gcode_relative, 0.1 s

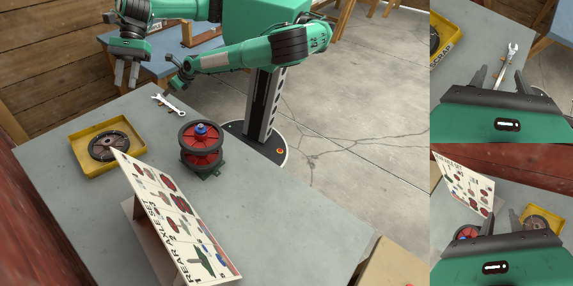R 763 -76 356, 64 27 -72, 37 -93 -1, 33. L 481 -196 127, 8 -65 -75, -99 -12 0, 63. Base. Camera 1112 488 764, -56 -39 -73, -59 81 2

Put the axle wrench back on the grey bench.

T2 G91 G1 X0.0 Y0.4 Z6.8 A0.2 B0.0 C2.3 S66.2
